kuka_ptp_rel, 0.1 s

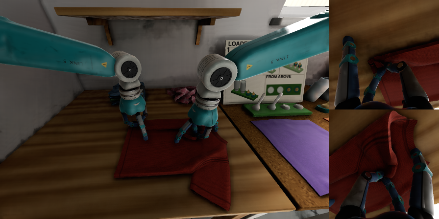R joints 65 45 -90 106 -111 67 71, 382 -176 781, -1 1 -100, -99 -13 0, 0, tips 0 -9 122, 76 0 122, 0 1 118, -76 0 122. L joints 74 14 -88 63 -100 69 -3, 476 26 779, 0 0 -100, 36 -93 0, 0, tips 0 8 122, 83 0 119, 0 -4 119, -76 0 122. Torso joints 470. Base. Head -11 37. Camera 162 -17 1077, 78 -16 -61, -20 -98 0

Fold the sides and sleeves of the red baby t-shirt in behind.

R: PTP_REL {A1 -0.06, A2 0.02, A3 -0.04, A4 0.15, A5 -0.13, A6 0.00, A7 0.15}
R: GRIP(8.8)
R: SET_thumb({thumb_x 0.0, thumb_y -7.7, thumb_z 3.6})
R: SET_index({index_x 5.1, index_y 0.0, index_z -3.4})
R: SET_middle({middle_x 0.0, middle_y 10.0, middle_z 4.6})
R: SET_ring({ring_x -5.1, ring_y 0.0, ring_z -3.4})
L: PTP_REL {A1 -0.04, A2 0.26, A3 -0.03, A4 0.37, A5 -0.05, A6 -0.02, A7 0.12}
L: GRIP(7.6)
L: SET_thumb({thumb_x 0.0, thumb_y 9.1, thumb_z 3.6})
L: SET_index({index_x 2.6, index_y 0.0, index_z -2.1})
L: SET_middle({middle_x 0.0, middle_y -11.1, middle_z 5.1})
L: SET_ring({ring_x -4.5, ring_y 0.0, ring_z -3.0})
